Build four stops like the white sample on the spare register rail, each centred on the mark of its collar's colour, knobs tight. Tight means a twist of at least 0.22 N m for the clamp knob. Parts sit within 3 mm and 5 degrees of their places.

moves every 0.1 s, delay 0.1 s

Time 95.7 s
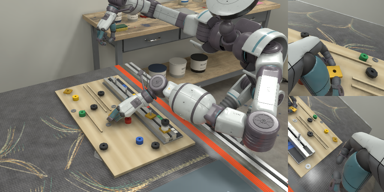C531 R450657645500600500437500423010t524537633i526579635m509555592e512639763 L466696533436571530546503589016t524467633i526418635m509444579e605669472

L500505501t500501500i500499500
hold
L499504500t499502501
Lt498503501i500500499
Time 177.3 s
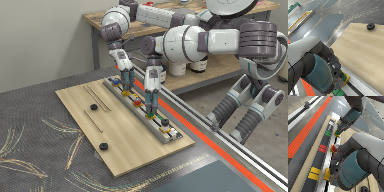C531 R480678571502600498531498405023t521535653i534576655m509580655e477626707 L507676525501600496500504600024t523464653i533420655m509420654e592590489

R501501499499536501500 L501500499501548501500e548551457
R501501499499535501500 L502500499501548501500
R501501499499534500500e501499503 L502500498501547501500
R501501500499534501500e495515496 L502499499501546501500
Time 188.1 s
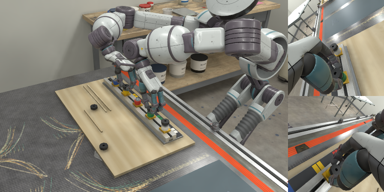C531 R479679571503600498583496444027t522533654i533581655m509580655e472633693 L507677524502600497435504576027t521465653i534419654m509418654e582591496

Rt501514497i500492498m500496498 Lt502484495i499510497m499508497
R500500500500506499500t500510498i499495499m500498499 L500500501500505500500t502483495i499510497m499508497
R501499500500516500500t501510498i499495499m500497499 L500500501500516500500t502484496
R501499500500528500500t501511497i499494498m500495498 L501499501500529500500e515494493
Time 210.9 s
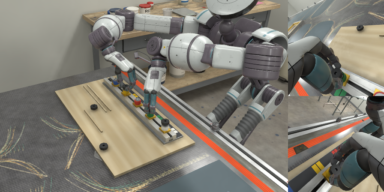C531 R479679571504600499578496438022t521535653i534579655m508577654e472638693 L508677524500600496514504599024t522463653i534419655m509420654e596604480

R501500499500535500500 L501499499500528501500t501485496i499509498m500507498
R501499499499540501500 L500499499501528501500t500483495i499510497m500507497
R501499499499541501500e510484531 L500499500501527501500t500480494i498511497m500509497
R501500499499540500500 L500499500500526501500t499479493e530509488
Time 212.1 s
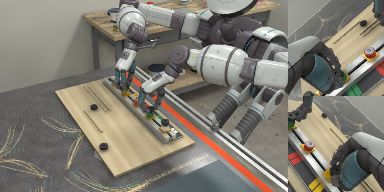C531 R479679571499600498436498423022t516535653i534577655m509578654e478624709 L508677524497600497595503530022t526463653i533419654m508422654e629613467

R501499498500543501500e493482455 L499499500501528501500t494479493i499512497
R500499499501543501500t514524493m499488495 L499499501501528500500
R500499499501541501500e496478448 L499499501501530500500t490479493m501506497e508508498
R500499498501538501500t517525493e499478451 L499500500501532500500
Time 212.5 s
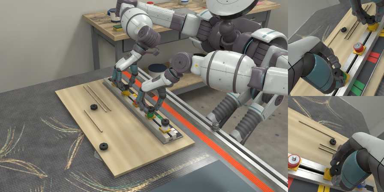C531 R479679571498600499404498472022t514535652i534576654m510579654e475619694 L508677524497600499600503491022t528463653i533420654m508422654e636619465

R501499499502527501500 L499499499501525500500
R500499499502513501500t519525493 Lt488479493i499508498m500508497
R500499499
Rt521525493i497489496 Lt485479493
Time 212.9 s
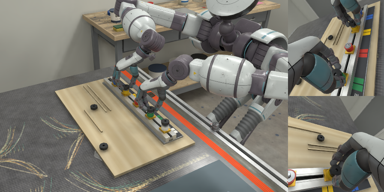C531 R479679571497600500400497501022t513535652i535576654m509579654e475613681 L508677524497600501594503465021t530463653i533422654m508421654e637622465

Rt514523494i497490497m499488496 Lt493482494i499507498
R500499498500498500500t509510498i498495498m499495498 L500500498500498500500t494492498i500503499m500503499
R500499498500493500500t500499500i500499500m500501500 L500499499500493500500t500501500i500499500m501500500
R500498498500492500500i500501500 L501499500500483500500m500499500
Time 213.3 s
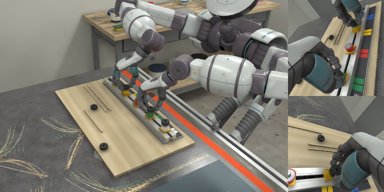C531 R479679571497600500400497498022t512535652i535576654m509579655e475613681 L508677524496600501595504468022t530463653i534421654m508421654e637622465

R500498499500493500500t501499500m501501500 L501500501500473499500t499501500m500499500e497499500
R501490499500495500500i500501500m500501500 L501500501500468500500i500499500
R500478500t502499500i500502500m500502500e504488504 L500501500500468500500t500502500i500498500m500499500
R498466508500496499500t503496500i500507500m500506500e507484515 L501500500499467500500t499505500i500495500m500496499
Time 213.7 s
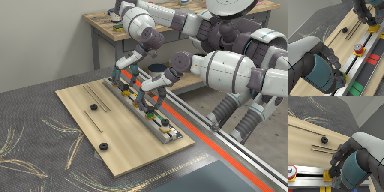C531 R479675571497600500401497489027t513533652i535578655m509581655e475612685 L508677524496600500599504511026t530465653i534419654m508418655e635620465

R495460520500492499500t505493501i500511500m500508500e509487534 L501500500499466499500t492502500i500498500m501498499
R490463534500487499500t506496501i499508500m500505500e511497553 L500501502499463499500t492496500i500504500m501499500
R486470543500483499500e514507565 L499501502499461499500t494496500i500499500m501498501
R485479548500480499500t503500500 L499501502498465499500t498496500
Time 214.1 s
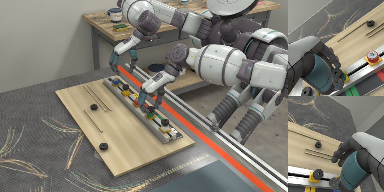C531 R476661580497600500403498475041t519527653i534588655m509588655e478609697 L508677524496600499585503553028t522465653i534418655m509416654e627616467

R485485550500479499500e518532571 L500500501498474499500i499502500m500501500
R484489551500479499500 L500500500498485499500t501491498i499507499m500505499
R484494552501479498500t501500500 L500500499499493499500t502485495i499510498m500508497
R484497552501479498500 Lt502487496i499507498m500506498
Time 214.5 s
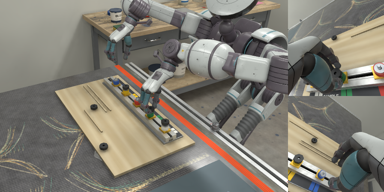C531 R470655601499600500415499447040t521527653i534588655m509588655e486619726 L508677525497600497564504577026t521463653i533419654m509417654e615612471

R485500550500479499500 Lt501486496i499507498m499506498
R487504543500482499500
R490507533500486499500 Lt501485496m499507498
R494506519500492499500 Lt502484496i499508498
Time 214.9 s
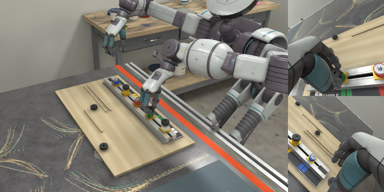C531 R464656622500600500435500424040t521527653i534588655m509588655e501632751 L508677525497600497563504577024t521463653i534419654m509417654e614611471

R497503507
hold
hold
L500500499500502500500
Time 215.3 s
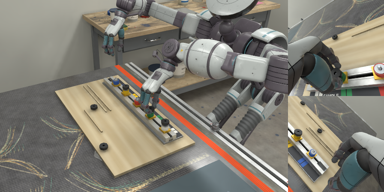C531 R463657624500600500437500423040t521527653i534588655m509588655e502633753 L508677525498600497563504577024t521462653i534419654m509417654e613611471

L501500499500512500500t502479493i498510497m500510496
L501500499500523500500t502478493i498511497e526509491
Re501497500 L501500498500534500500t501477493i499512497
L501500499500541501500m500509497e543515488
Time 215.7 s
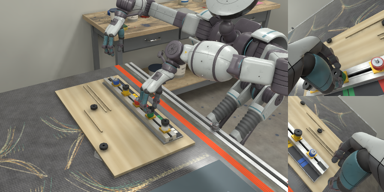C531 R463657624501600500437500423040t521527653i534588655m509588655e502633753 L508677524498600497579504562024t525463653i533419654m508419653e619613469

L501500499501542501500
L500500499501537501500t493478492i498514496m500507498
L499500500501523501500
hold
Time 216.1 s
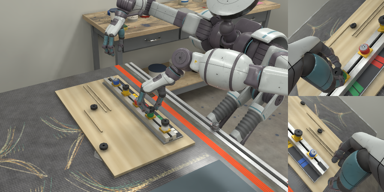C531 R463656623500600500437500423040t521527653i534588655m509588655e502631753 L508677523497600498599503513020t528461653i535418655m507422653e633619465

Lt490479493m502503499
hold
R500500499500499500500m500499500 Lt495485495i498511497m501502499
R497497490500495500500t500501500i500499500 L499499503501497500500t497495498i499504499m500501499
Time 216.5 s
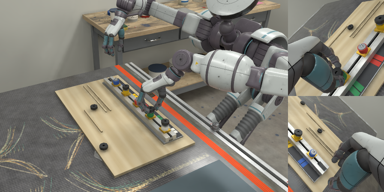C531 R463656623500600500437500422040t521527653i534588655m509588655e502631753 L508677523496600499599504511021t529461653i534418655m507423653e635620465

R493494479500490500500 L499499503500493500500t500500499i500499500m499500500
R489495465500485500500 L499499503500492500500t500501500m500499500e494494502
R487498455500481500500 L499496503500493500500t500499500
R486501450499479500500 L499489502t500499500
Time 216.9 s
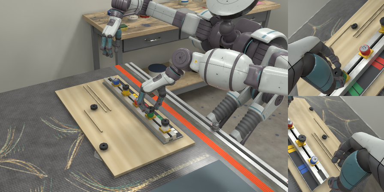C531 R460655613500600500450501413039t521528653i534587655m509587655e497629746 L508677524496600499598504520025t528464653i534417655m507421653e633619465

R486503449499479500500 L498481500500498500500t500501500i500498500m500498500
R486506449499478500500e474498455 L492482493500497500500t499506500i500494500m500494500
R486508449498478501500e476500453 L483488484500495500500t496507501i500495500m501493501
R485512449498479501500e478502451 L472495474500493500500t495506501i499498500m502495501e484493504
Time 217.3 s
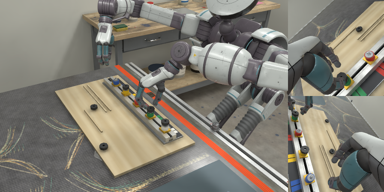C531 R454656591501600500480500402039t521528653i534587655m509587655e485627727 L506670522496600499597504525032t528467653i534413655m507416653e632617466

R485515450499479500500e479506448 L465498467500491500500t495503500e480496504
R485517451499479500500e481509446 L460499463500489500500e474499505
R486521452499480500500e483513445 L460503462500488500500m500499500e473500505
R487526454499481500500e486516446 L460505462499488501500m500499500e472500506
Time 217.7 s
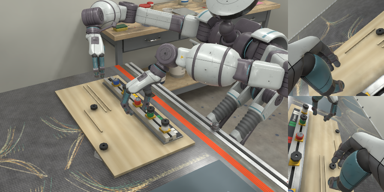C531 R448663570501600499511499401039t521528653i534587655m509587655e476629705 L491669508497600499593503538038t522471653i534412655m509413654e624615468

R488531457499482500500e489519448 L460507462499489501500e470500507
R490538464499485500500e493521455 L460511462499489501500e470504508
R492542471499488501500e496522465 L460513463499489501500e469505509
R495540483499493501500e497520478 L463520466499490501500
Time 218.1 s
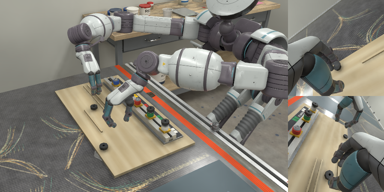C531 R444677553503600498535497406039t521528653i534587655m509587655e471637683 L474672492498600499585503552039t522471653i534412655m509412654e611615471

R498531492e499515492 L468525470499491501500
R499517498 L478527479499493501500
L488524489
R501499500500499500500 L496515495
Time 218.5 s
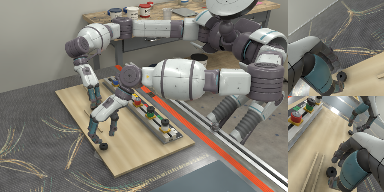C531 R443688550502600497539497408039t521528653i534587655m509587655e470643677 L462682482498600499579502561039t522471653i534412655m509412654e599620474

R501499500500499500500 L499506498499499501500
hold
hold
hold
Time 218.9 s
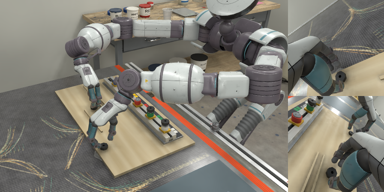C531 R443688550502600497540497408039t521528653i534587655m509587655e470644677 L462685481497600498578503562039t522471653i534412655m509412654e598622474

hold
L500501500
L500501500
L500501500
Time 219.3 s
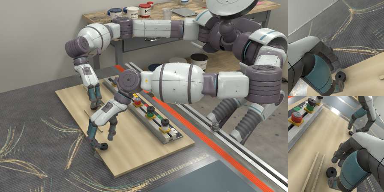C531 R443688550502600497540497408039t521528653i534587655m509587655e470644677 L462685481497600498578504562039t522471653i534412655m509412654e598622474

hold
hold
R500507500 L500507500
R500513500t500501500i500498500m500498500 L500514500t499499500i500503500m500501500
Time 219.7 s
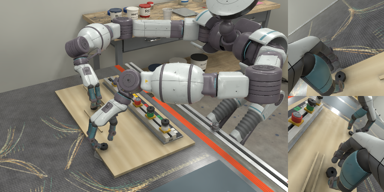C531 R443688550502600497540497408039t521528653i534587655m509587655e470644677 L462686481497600498578504562039t522471653i534412655m509412654e598622474

R500516500t500505500i500495500m500494500 L500517500t499495500i500506500m500505500
R500513500i500495500 L500513500i500506500
R500507500t500504500i500495500m500494500 L501507500t500496500i500506500m500505500
Rt500504500i500495500m500494500 L501502500t500496500i500506500m500505500
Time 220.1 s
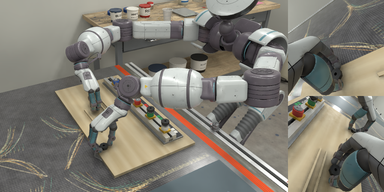C531 R443694550502600498540497408029t521532653i534582655m509582655e470647677 L462691481497600498578504562029t521467653i534418655m509417654e597625474

Rt500501500i500495500m500494500 Lt500501500i500501499m500505500
Ri500499500m500498499 Lt500500499i500503499m501500500
Rt501505499i499499499m500498498 Lt500496499i500504499m500500499
Rt501509498i499497499m499497498 Lt501491499i499505499m500502499
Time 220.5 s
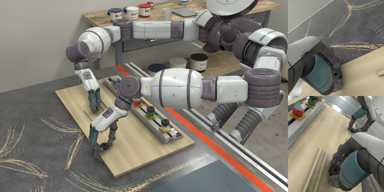C531 R443693550502600497540497408026t521532653i534579655m509579655e470647677 L462691481497600498578504562027t521467653i534420655m509420655e598625474

Rt501509498 Lt501491499i499505499
Rt501509498i500496499m500496499 Lt501491498m500503499
Li499506499
Rt500507499 Lm500503499
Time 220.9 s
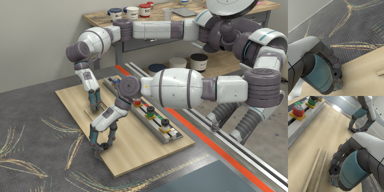C531 R443694550502600497540497408025t522534653i534579655m509578655e470647677 L462691481497600498578503562025t521466653i534421655m509420654e598625474

R500498500t500505499i499497499m500497499 L500499500
R501487501 L501489502500499500500e500491501
R503474505500499500500t500506499 L502476505500496500500e501485503
R509463517500496500500e501483514 L507466517500489500500e497478506
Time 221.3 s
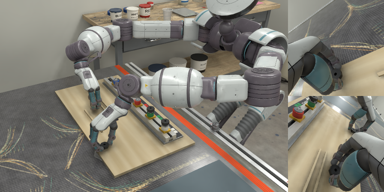C531 R443690550502600497540497408025t521533653i534579654m509578655e470646677 L462689481497600498578503563025t521466653i534421655m509420654e598624474

R515463530500493500500e502484524 L514467529500482500500e493477509
R518466541500490500500e504487533 L516470538499477500500e487475513
R523476547500488500500t501507499e505495537 L519478542499474499500e481478516
R524484549500487499500t501508498i500496499e506498540 L519485544500472499500e476479518
